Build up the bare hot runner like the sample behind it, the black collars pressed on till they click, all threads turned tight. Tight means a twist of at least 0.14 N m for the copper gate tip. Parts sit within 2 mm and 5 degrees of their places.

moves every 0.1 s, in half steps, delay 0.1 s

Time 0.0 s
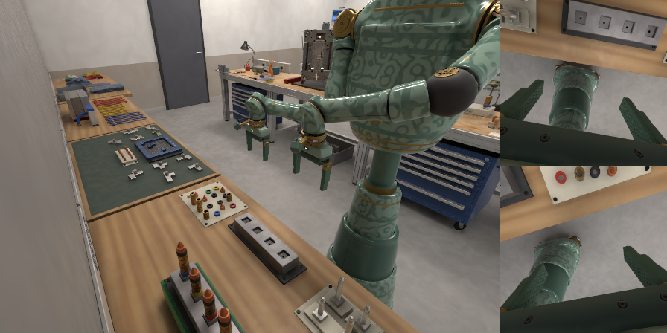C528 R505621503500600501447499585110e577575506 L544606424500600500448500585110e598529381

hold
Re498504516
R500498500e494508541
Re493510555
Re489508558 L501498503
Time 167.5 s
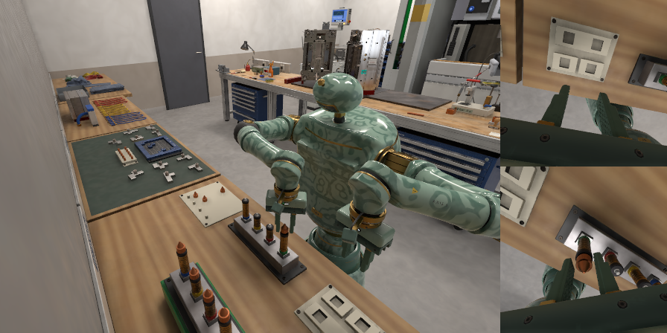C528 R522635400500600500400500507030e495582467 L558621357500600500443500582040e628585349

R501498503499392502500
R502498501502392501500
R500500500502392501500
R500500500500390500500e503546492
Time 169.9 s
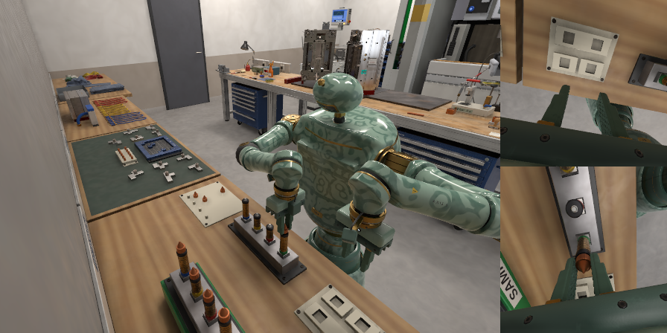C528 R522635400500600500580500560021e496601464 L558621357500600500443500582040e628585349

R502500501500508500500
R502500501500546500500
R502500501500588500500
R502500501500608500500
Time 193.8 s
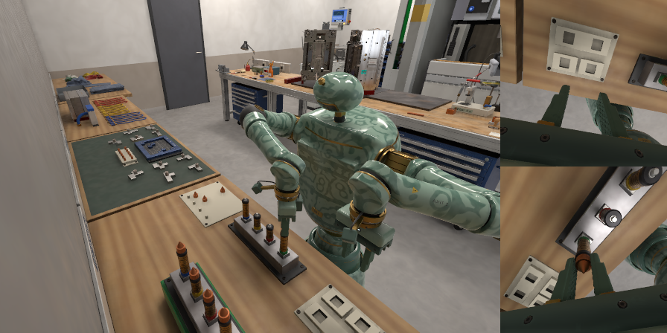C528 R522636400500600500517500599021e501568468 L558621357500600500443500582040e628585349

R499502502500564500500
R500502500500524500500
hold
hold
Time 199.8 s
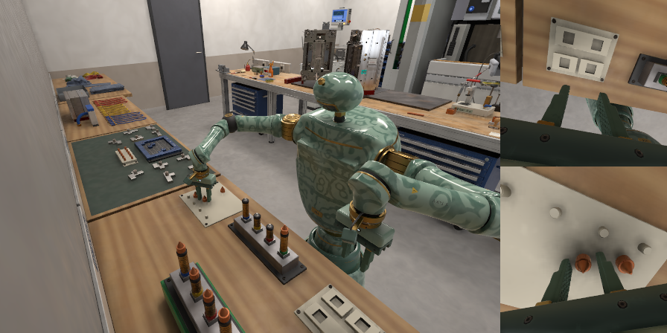C528 R445670491500600500406500535037e474603556 L558621357500600500443500582040e628585349

hold
hold
hold
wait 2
R510490490500492500500
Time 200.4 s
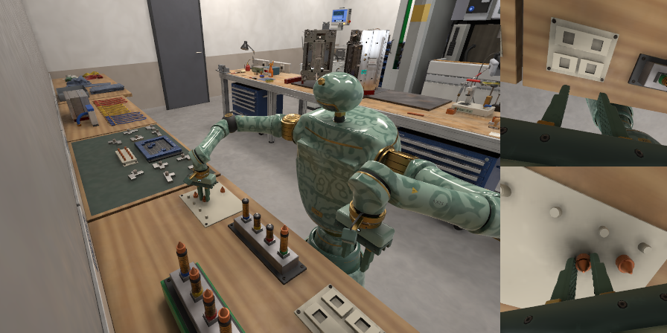C528 R446670491500600500406500535021e474603556 L558621357500600500443500582040e628585349

R520480478500484500500
R532468464500476500500
R541460455500468500500
R546458451500464500500
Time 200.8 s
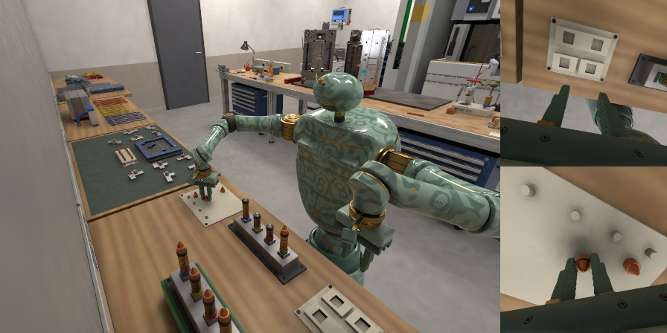C528 R449666487500600500403500524021e473602554 L558621357500600500443500582040e628585349

R547458450501462498500
R547456450501462498500
R546456451500464500500
R546458451500464500500
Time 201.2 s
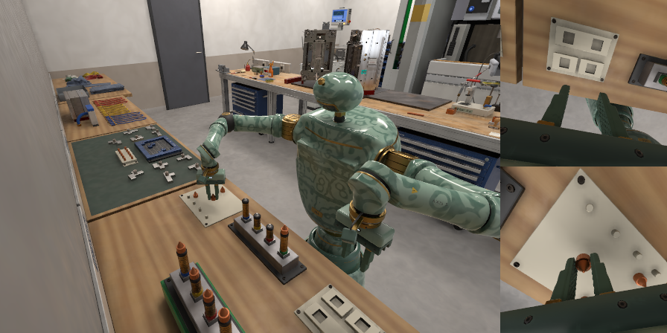C528 R459657476500600500400500496021e471598546 L558621357500600500443500582040e628585349

R546458451498464499500
R547458450498464499500
R544456450500464500500
R544456450500464500500
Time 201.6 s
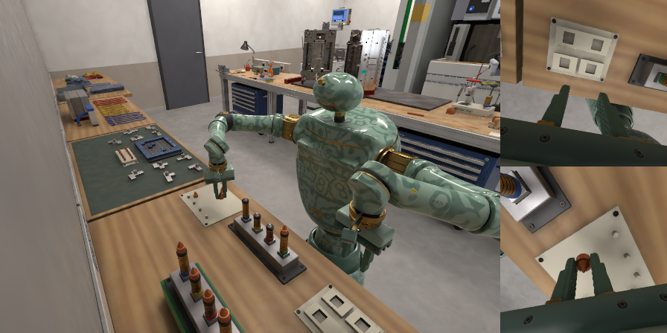C528 R469648465500600500405500470021e469594537 L558621357500600500443500582040e628585349

R548456448500464500500
R554454443500464500500
R557450439500464500500
R552456443500466500500
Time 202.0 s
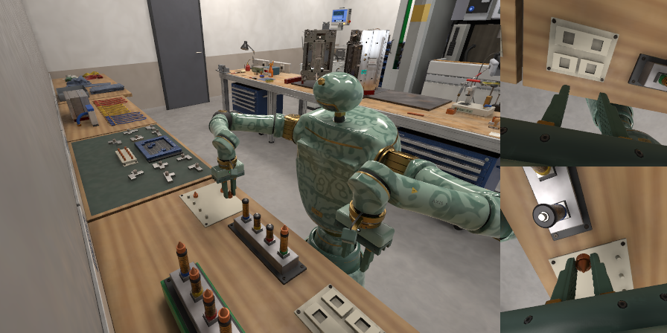C528 R479639453500600500417500445021e468589524 L558621357500600500443500582040e628585349

R543468452500464500500
R532482464498464499500
R525494474498464499500
R528502473500464500500
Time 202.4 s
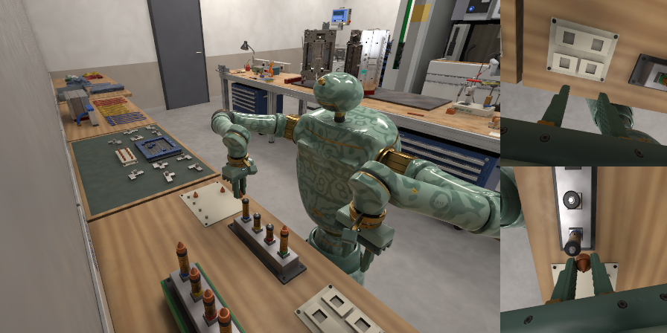C528 R488632442500600500434500425021e470585511 L558621357500600500443500582040e628585349

R535504463500464500500
R544506450499464502500
R553512442499464502500
R557514439500464500500
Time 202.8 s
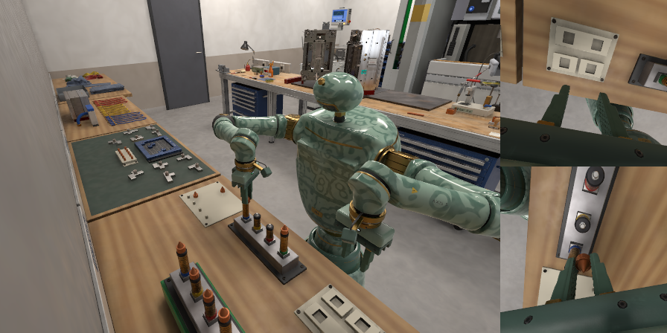C528 R495633434500600500457500410021e472587501 L558621357500600500443500582040e628585349

R555512441498464499500
R550512445498464499500
R544510450497464501500
R536508462497472501500e525524454
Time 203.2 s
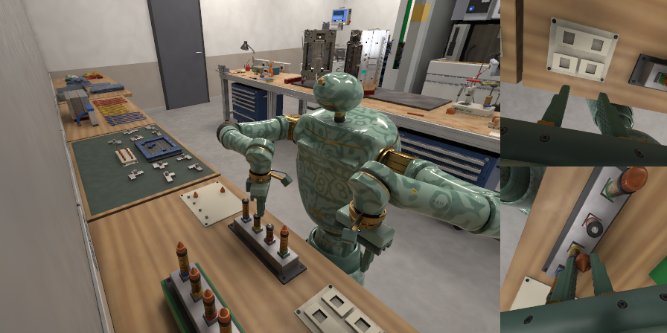C528 R506636421500600501483501401021e478590486 L558621357500600500443500582040e628585349

R527504472500480500500
R512502486500490500500
hold
R501500503
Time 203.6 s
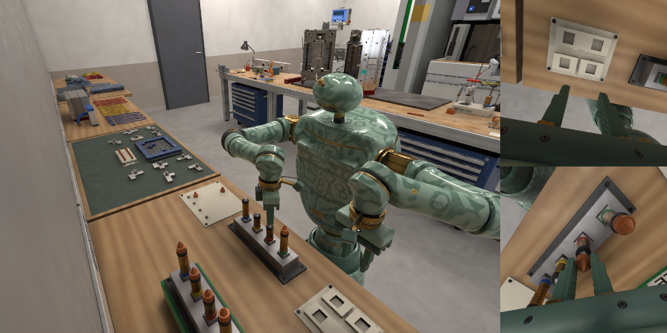C528 R512637414500600501499501400021e482594478 L558622357500600500443500582040e628585349

hold
hold
R502498501
hold
hold
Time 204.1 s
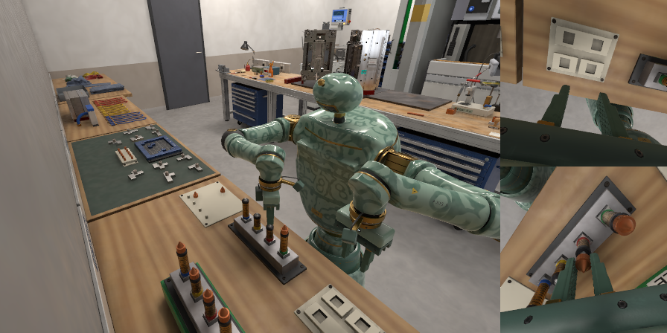C528 R512637414500600500499500400021e482594479 L558621357500600500443500582040e628585349

hold
R502506501
R501512503
R499516502
R499514502
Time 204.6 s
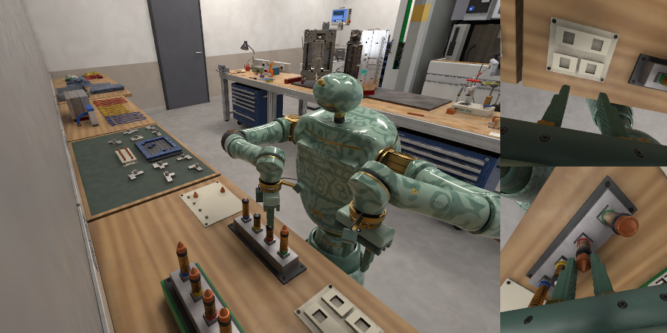C528 R512639415500600500499500400021e482595479 L558621357500600500443500582040e628585349

R500510500
R500506500500506500500
R502504501500544500500
R502504501500584500500
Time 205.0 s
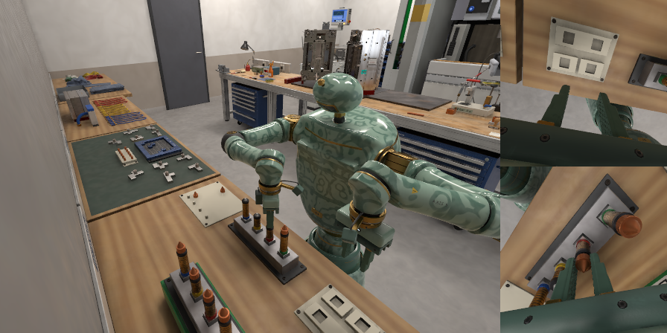C528 R512641414500600500493500400021e482596479 L558621357500600500443500582040e628585349

R500504500500604500500
R500504500501608498500
R502504501501608498500e503464507
R502504501500608500500
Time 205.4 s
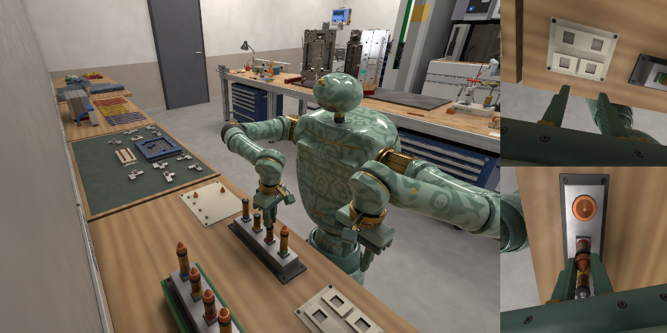C528 R512641414500600500427500432021e482588480 L558621357500600500443500582040e628585349

R502504501500608500500
R502504501500608500500
R500504500501608498500
R500504500501608498500
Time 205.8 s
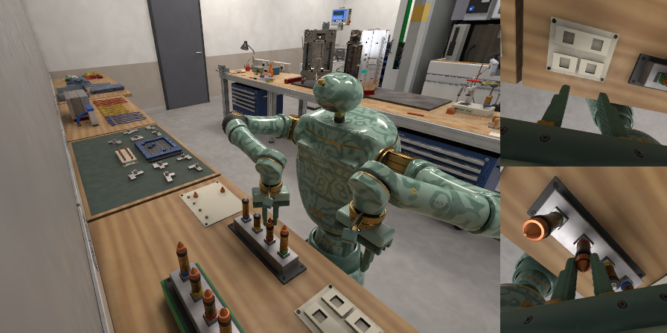C528 R512641414500600500400500504021e484579481 L558621357500600500443500582040e628585349

R502504501500610500500
R502506501500608500500
R502506501500608500500
R500506500501608498500
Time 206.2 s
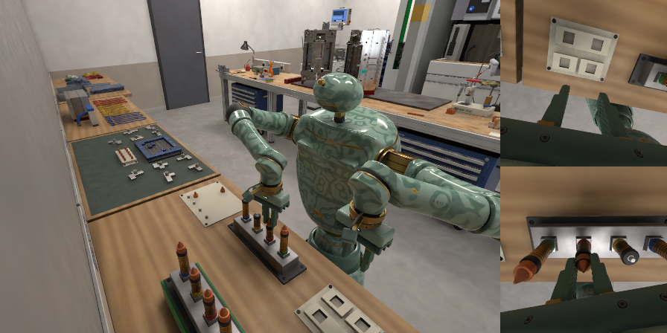C528 R512641414500600500433500574021e488569480 L558621357500600500443500582040e628585349

R500506500499610497500
R499506502498602499510
R499506502500564500508
R500504500500524500500
